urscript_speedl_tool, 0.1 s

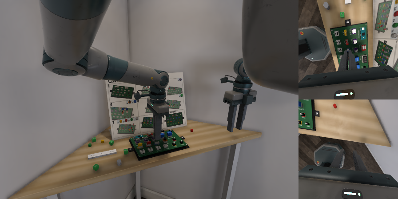R 370 352 645, 0 100 0, 93 0 36, 40. L 33 395 647, 0 100 0, -35 0 94, 4. Base. Camera 449, 0 32 95, 100 0 0

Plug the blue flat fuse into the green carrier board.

speedl(in_tool([0.000, 0.000, 0.000, 0.00, 0.00, 0.00]), a=5) # right
rq_move(176) # right
speedl(in_tool([-0.002, 0.000, 0.030, 0.00, 0.00, 0.00]), a=5) # left
rq_move(254) # left
set_base([0.000, 0.000, 0.00])
